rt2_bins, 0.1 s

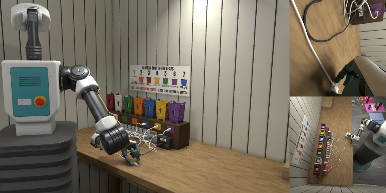R 61 -441 13, -58 -27 -77, 42 -91 0, 11, tips 15 29 124, 15 65 125, 6 44 74, -10 40 66, -22 39 59. Base. Camera -1166 -266 530, 97 -18 -14, -18 -98 0

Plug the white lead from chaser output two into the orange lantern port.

0 128 128 128 128 128 128 228 128 129 129 128 126 128 128 128 128 128 128 128 128 128 128 128 128 128
